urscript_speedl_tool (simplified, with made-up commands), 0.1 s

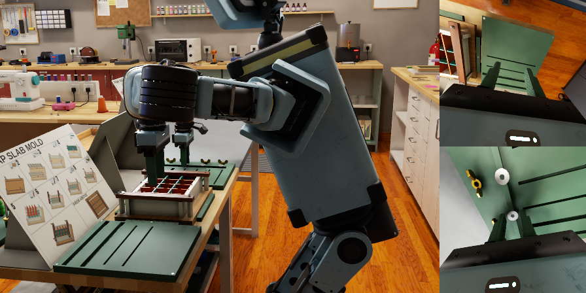R -146 535 1756, 0 100 0, -19 0 -98, 29. L -164 372 1102, 1 100 0, -19 0 -98, 50. Base. Camera 555, -1 26 97, 100 2 0

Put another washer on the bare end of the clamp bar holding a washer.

right: speedl(in_tool([0.000, 0.000, 0.000, 0.00, 0.00, 0.00]), a=5)
right: rq_move(255)
left: speedl(in_tool([0.000, 0.000, 0.000, 0.00, 0.00, 0.00]), a=5)
left: rq_move(139)
set_base([0.000, 0.000, 0.00])
